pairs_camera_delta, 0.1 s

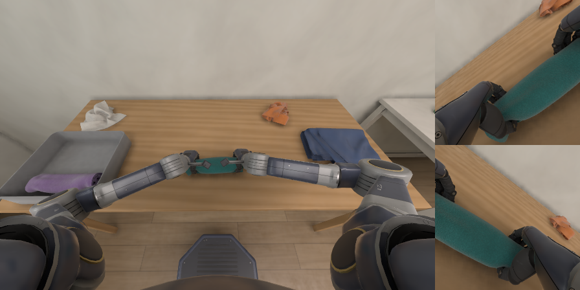R 91 96 696, -9 61 79, -5 -79 61, 50, tips 15 19 124, 21 83 125, 4 84 125, -12 84 122, -28 86 110. L -103 103 691, 9 61 79, -5 79 -61, 42, tips 16 -22 124, 21 -78 125, 4 -81 125, -12 -79 121, -28 -80 109. Base. Head 0 52. Camera 1426, 0 -62 -79

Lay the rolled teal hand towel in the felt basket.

R: position x=+0 y=+0 z=+0 grip=+6 thumb thumb_x=+0 thumb_y=-6 thumb_z=+1 index index_x=+0 index_y=-2 index_z=+0 middle middle_x=+0 middle_y=-3 middle_z=+1 ring ring_x=+0 ring_y=-3 ring_z=+0 little little_x=+0 little_y=-2 little_z=+0 | L: position x=+0 y=+0 z=+0 grip=+6 thumb thumb_x=-1 thumb_y=+7 thumb_z=+1 index index_x=+0 index_y=-2 index_z=+0 middle middle_x=+0 middle_y=+1 middle_z=+0 ring ring_x=+0 ring_y=-1 ring_z=+0 little little_x=+0 little_y=-2 little_z=+0 | head pan=+0.1 tilt=+0.0
